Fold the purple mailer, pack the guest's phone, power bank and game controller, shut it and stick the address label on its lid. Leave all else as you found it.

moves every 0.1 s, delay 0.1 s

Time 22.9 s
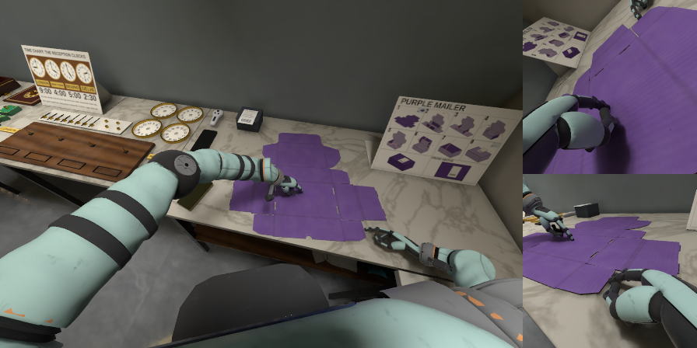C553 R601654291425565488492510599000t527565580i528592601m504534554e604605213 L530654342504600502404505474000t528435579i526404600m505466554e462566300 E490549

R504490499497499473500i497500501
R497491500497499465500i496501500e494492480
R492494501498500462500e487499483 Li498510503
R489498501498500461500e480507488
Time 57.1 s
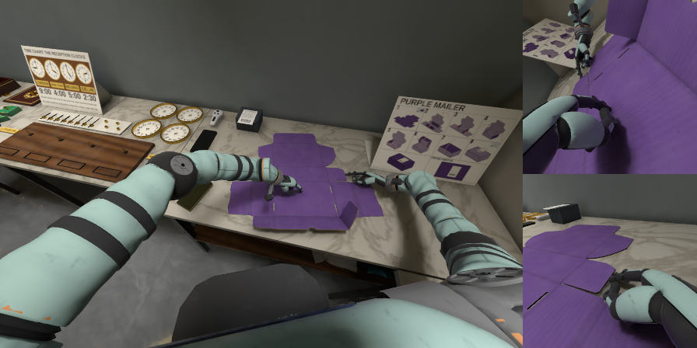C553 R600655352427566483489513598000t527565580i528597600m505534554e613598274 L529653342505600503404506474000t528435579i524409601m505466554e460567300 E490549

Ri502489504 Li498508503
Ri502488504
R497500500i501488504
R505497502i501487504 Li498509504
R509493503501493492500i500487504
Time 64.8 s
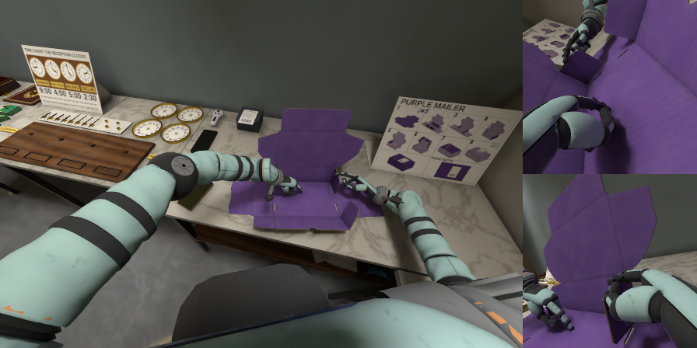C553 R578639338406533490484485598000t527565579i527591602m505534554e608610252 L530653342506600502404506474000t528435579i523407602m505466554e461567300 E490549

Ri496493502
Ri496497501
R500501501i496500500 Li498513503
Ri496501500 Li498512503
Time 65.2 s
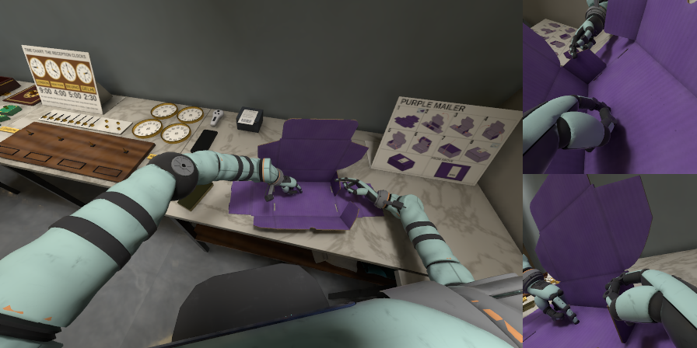C553 R577640335406533490484485597000t527565579i525584605m505534554e608610251 L530653342505600503404506474000t528435579i524407602m505466554e461567300 E490549

R498500508i497502500 Li498513503
R495497522i497502500
R494498531498500498500i497502499 Li499514503
R494501535498500496500i496502499
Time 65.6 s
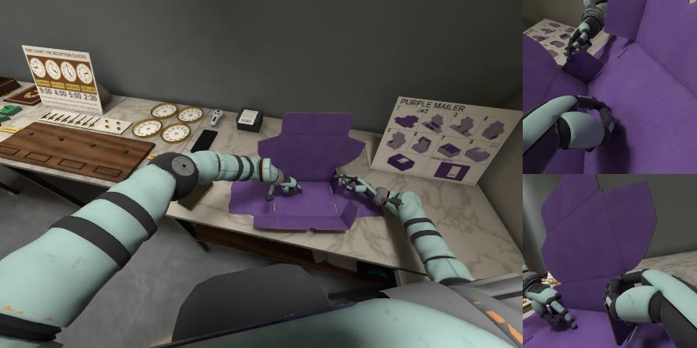C553 R576638342406533490484484597000t527565579i525589604m505534554e607610258 L530653343505600503404506474000t528435579i523407602m505466554e461567301 E490549

R498504534498500491500i495499500 Li499514504
R505505533498500484500i494498501 Li499514504
R512505531498501483500
R517506528499501488500 Li498515504
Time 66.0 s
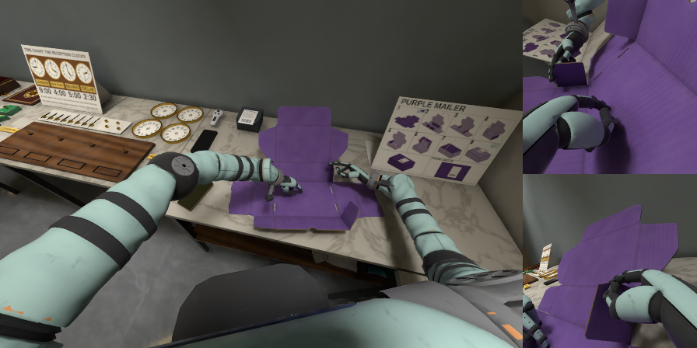C553 R576639354411545489481487597000t527565579i524593602m505534554e607607268 L530653342505600502404506474000t528435579i525407601m505466554e461567300 E490549

R523505521499501493500
R529502511i503501499
R522492501503496494500i504502499 Li497516505
R503477492509487487500
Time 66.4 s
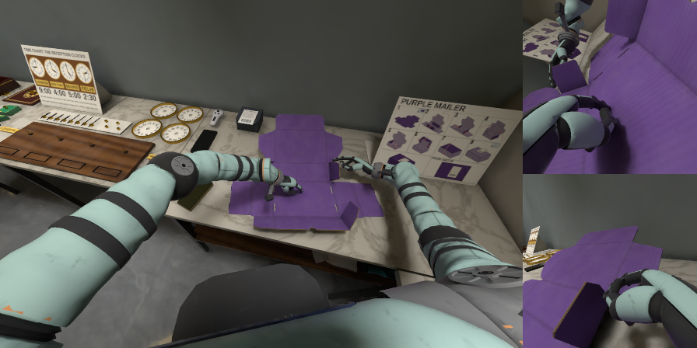C553 R586641362417554489481490598000t527565579i520590603m505534554e607601279 L530653342506600502404506474000t528435579i525408601m505466554e461567300 E490549

R489473486512482483500
R484480483513481482500 Li497515504
R482491484513480482500
R481500484513480482500
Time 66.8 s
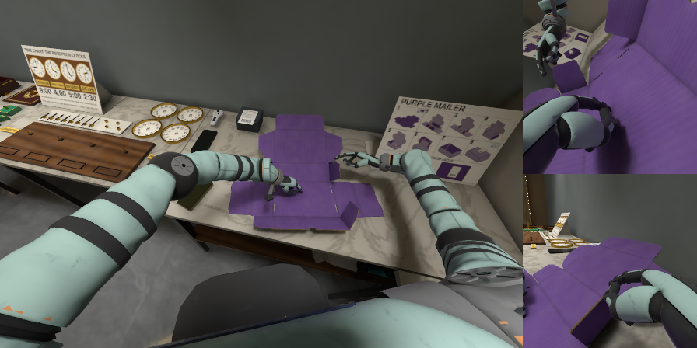C553 R584633357436574483455482588000t527565579i524592602m505534554e613598275 L530653342506600502404506474000t528435579i524408602m505466554e461567300 E490549

R479507484513480483500 Li498515504
R478513484512480483500
R478518484512480482500 Li498514504
R478520484513480482500
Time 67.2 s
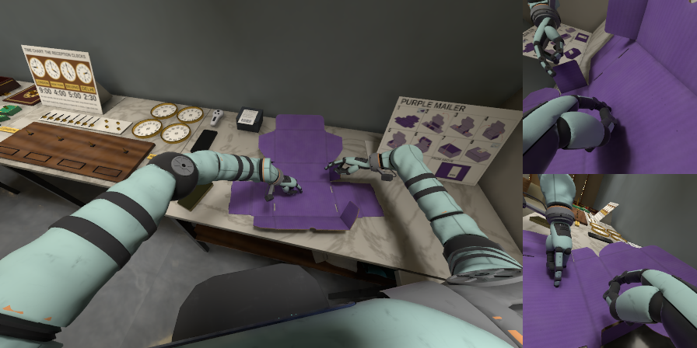C553 R575637349469594485424484562000t527565579i524592602m505534554e614599271 L530653342506600502404506474000t528435579i524408602m505466554e461567300 E490549

R478520484513480483500
R477519484513481483500
R482518488510485487500
R493517495504493494500
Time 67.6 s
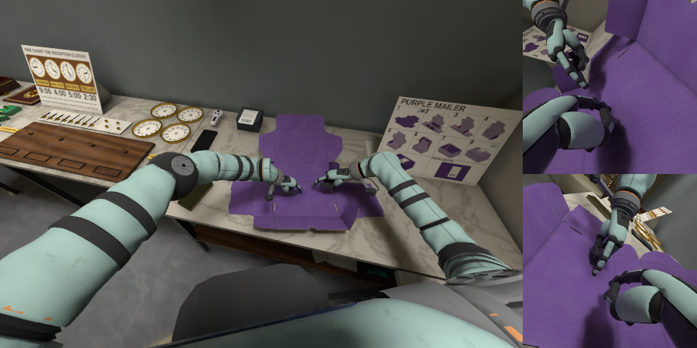C553 R566647342497600500406497535000t527565579i524592602m505534554e611603268 L530653342506600502404506474000t528435579i524408602m505466554e461567300 E490549

R499517500
R500517501500500500500
R501512500 L499506497499499507500i497514503
R501508499 L498496497499498507500e506485502
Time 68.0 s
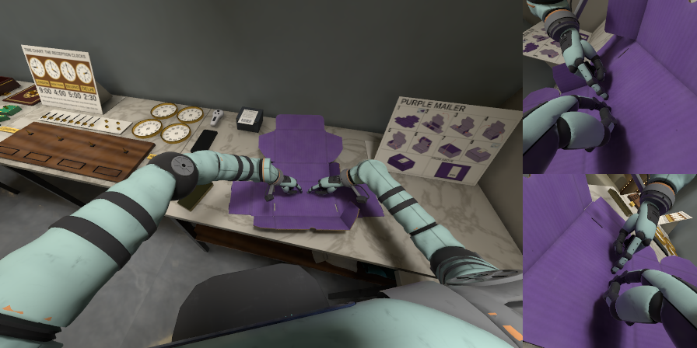C553 R565653342499600502405498532000t527565579i524594601m505534554e609605267 L530653342505600502404506473000t528435579i524408602m505466554e461566300 E490549

L496485498499498506500e501476505
L495478498499498504500i500510502
L487481503496493498500i502494499
Ri498496502 L475494509489484491500i502490498
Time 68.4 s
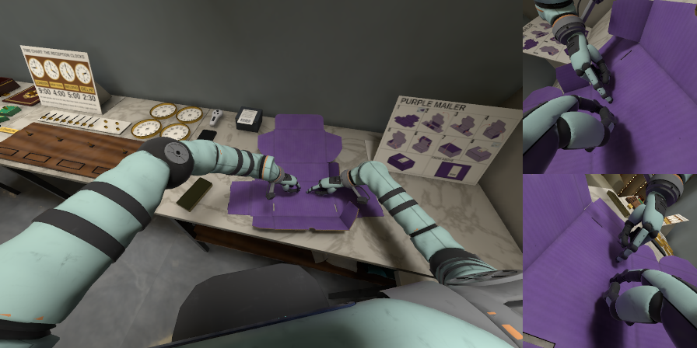C553 R564654341497600502405496531000t527565579i526596600m505534554e608606266 L527647341501600501405501469000t528435579i522421605m505466554e457557302 E490549

Ri498495502 L462501513484478487500
L452500514483476485500i501493498
Ri499494502 L447498513483476485500
Ri499494502 L446498512482476485500
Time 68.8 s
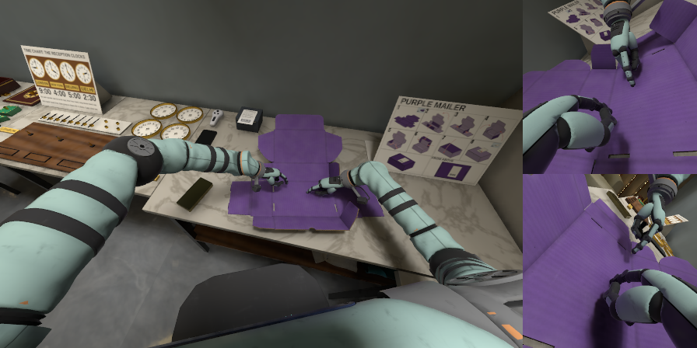C553 R564653341497600502405496531000t527565579i525595601m505534554e608606266 L513646345520597484419508442000t528435579i524411603m505466554e441562303 E490549

L450501512483476485500
Ri498495503 L456505514483475485500
Ri498494503 L466511517483475484500
L478519520483476484500
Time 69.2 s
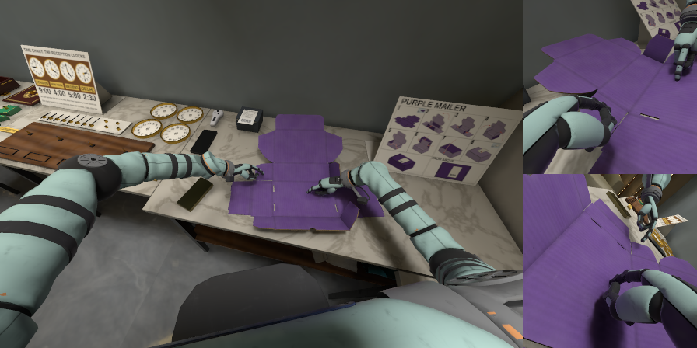C553 R565653341497600503405496532000t527565579i524594601m505534554e609606266 L491647352554580473452502412000t528435579i524408602m505466554e420573296 E490549

L489518516487482488500
L497509507494491495500
L500502501
Ri499493502
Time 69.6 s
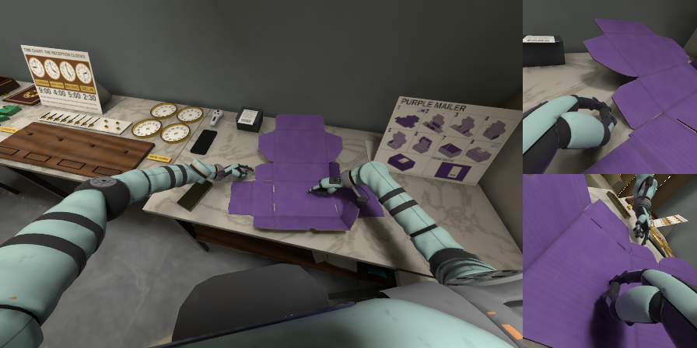C553 R564653341497600503405496531000t527565579i524594602m505534554e609606266 L487653357570567475472493404000t528435579i524408602m505466554e422580294 E490549

hold
hold
Ri498492503
L501500501
Ri498492503
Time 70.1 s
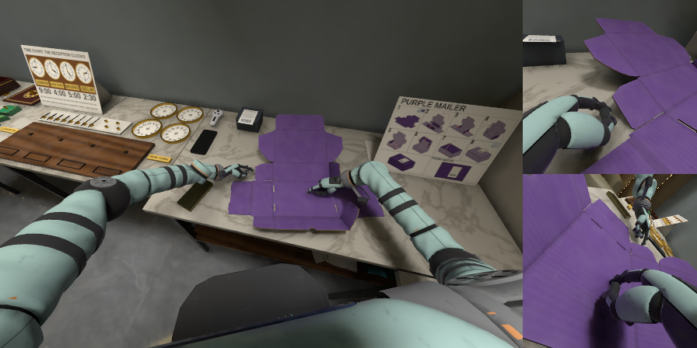C553 R564653341497600503405496532000t527565579i525594601m505534554e609606266 L487653357570567475472494404000t528435579i524408602m505466554e422581294 E490549

Ri498491503 L500499501
hold
hold
R500507499 L505499500500500499500
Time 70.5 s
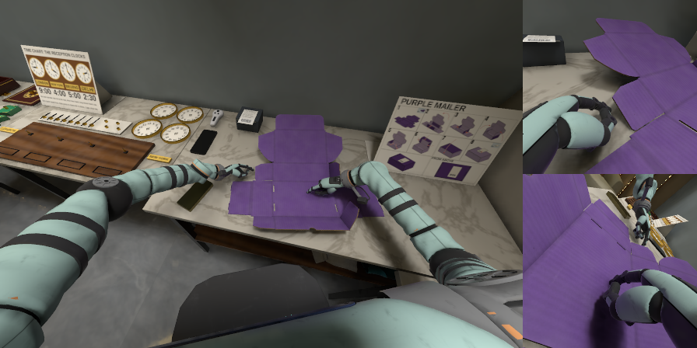C553 R564653341497600503405496531000t527565579i524593601m505534554e609606266 L488653358570567475472494404000t528435579i524408602m505466554e423581294 E490549

R500509499i498490503 L510499500500500498500
R500510499 L512499500500500498500
R501511500 L512499500500500498500
L508495493
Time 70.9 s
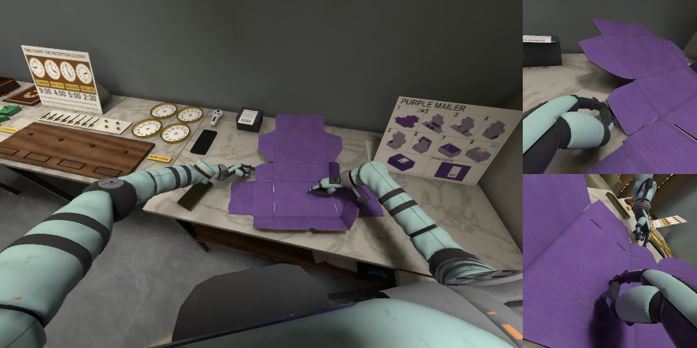C553 R564653341496600503405495532000t527565579i524593601m505534554e608606266 L491653358571566475472494404000t528435579i524408602m505466554e425582295 E490549

R500510499i498489504 L504491485
Ri497489504 L503490481i500499500
Ri497488504 L504489481501500500500
Ri497488504 L509486482503501505500i501500500
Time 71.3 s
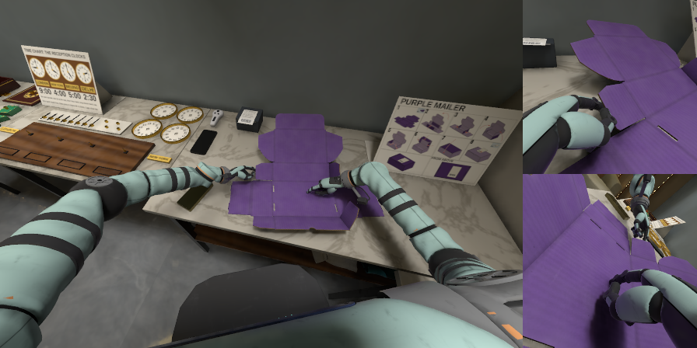C553 R564654341495600503405494531000t527565579i525594601m505534554e608606266 L494650352572565476472495404000t528435579i524407602m505466554e419579294 E490549

L516484483505502511500
L521484485506502513500
L524485490507502514500i501500499
Ri497488504 L527488496508503515500
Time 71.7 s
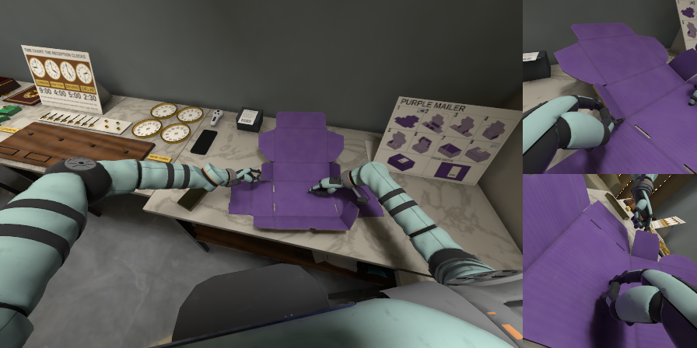C553 R564654341495600503405494532000t527565579i524593602m505534554e609606266 L500644345562576480472498404000t528435579i524406602m505466554e419567298 E490549

L528492501508504515500i501501500
Ri497487504 L527497507507504514500i501501500e549475509
L526502511507504514500i501502501e551484504
L524507513507504513500e552493500
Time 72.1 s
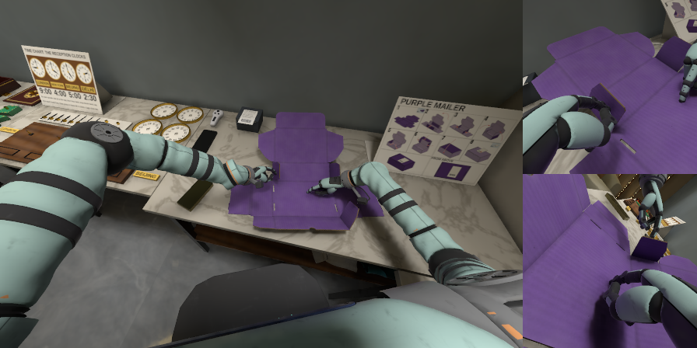C553 R564654341495600503405494531000t527565579i524594602m505534554e608606267 L511641345543589487467502406000t528435579i524408602m505466554e437553305 E490549

L522512514507504512500i501500500e549502496
L519517513506504512500i501500500e545510493
L512518510504503509500i501499500e532514492
L497502500500500499500e489508501
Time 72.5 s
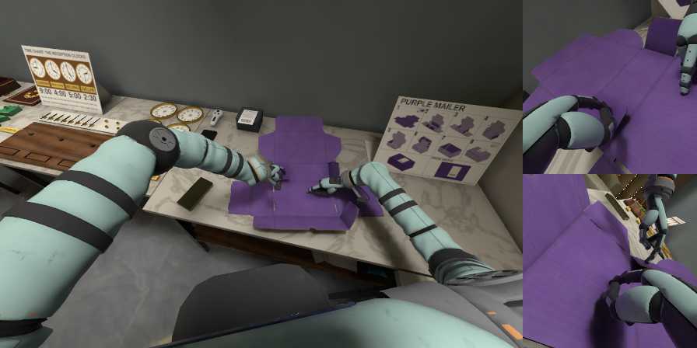C553 R564653341495600503405494531000t527565579i524594602m505534554e608606266 L521648351523597495460504408000t528435579i525409602m505466554e460555302 E490549

L482484489495496489500i500499500e448500508
Ri497486504 L472478486492495484500
L468481487491495484500
Ri497486504 L465490490492496485500i499500500
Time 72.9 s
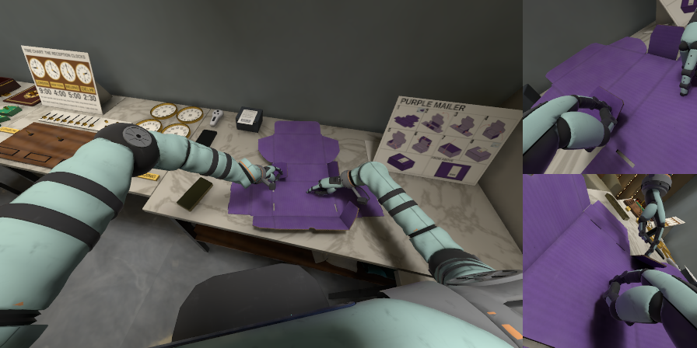C553 R564653341495600503405494531000t527565579i524593602m505534554e608606266 L513642346538592489466503406000t528435579i525408602m505466554e435556304 E490549

Ri498486504 L464499489493497486500
L470506473495499486500
L477511455498499486500
L480513448500499488500
